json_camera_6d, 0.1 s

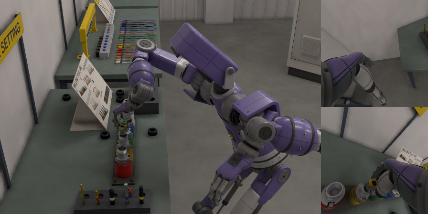R -168 89 1889, 1 86 50, -88 -23 42, 25, tips 15 27 124, 24 67 125, 6 66 125, -10 43 56. L 205 260 1328, 1 86 50, 83 -28 47, 96, tips 15 12 123, 21 -106 124, 4 -106 125, -13 -107 122. Base. Camera 1217, -1 -86 -50
{"right": {"position": [-0.168, 0.089, 1.889], "rotation": [-0.479, 0.448, -0.755, -0.878, -0.231, 0.420], "gripper": 0.025, "thumb": [0.015, 0.027, 0.124], "index": [0.024, 0.067, 0.125], "middle": [0.006, 0.066, 0.125], "ring": [-0.010, 0.043, 0.056]}, "left": {"position": [0.205, 0.260, 1.328], "rotation": [-0.553, -0.413, 0.723, 0.833, -0.285, 0.474], "gripper": 0.096, "thumb": [0.015, 0.012, 0.123], "index": [0.021, -0.106, 0.124], "middle": [0.004, -0.106, 0.125], "ring": [-0.013, -0.107, 0.122]}, "base": [0.000, 0.000, 0.000]}

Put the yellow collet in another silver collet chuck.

{"right": {"position": [-0.166, 0.091, 1.892], "rotation": [-0.479, 0.416, -0.773, -0.878, -0.218, 0.426], "gripper": 0.010, "thumb": [0.016, 0.038, 0.122], "index": [0.023, 0.061, 0.124], "middle": [0.006, 0.062, 0.123], "ring": [-0.010, 0.043, 0.056]}, "left": {"position": [0.205, 0.260, 1.328], "rotation": [-0.553, -0.413, 0.723, 0.833, -0.285, 0.474], "gripper": 0.096, "thumb": [0.015, 0.012, 0.123], "index": [0.021, -0.106, 0.124], "middle": [0.004, -0.106, 0.125], "ring": [-0.013, -0.107, 0.122]}, "base": [0.000, 0.000, 0.000]}
